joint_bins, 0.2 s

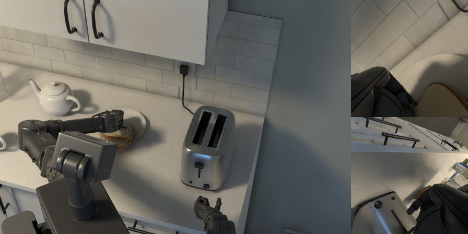R joints 50 37 -68 113 -107 36 62, 484 54 1054, 75 62 -23, -65 62 -43, 25, tips 12 13 105, 13 65 105, 6 37 62, -9 34 56, -18 33 50. L joints -31 68 13 96 16 -54 81, 405 624 927, 13 18 -97, -56 -80 -23, 0, tips 18 -37 67, 14 -41 105, 5 -37 63, -9 -34 56, -19 -33 50. Torso joints 818. Camera -126 -798 2490, 34 62 -71, 88 -48 1

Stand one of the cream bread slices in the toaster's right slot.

128 128 128 128 128 128 128 80 128 128 128 128 128 128 128 128 128 128 128 128 128 128 128 120 123 135 138 124 122 129 0 128 128 128 128 128 128 128 128 128 128 128 128 128 128 128 128
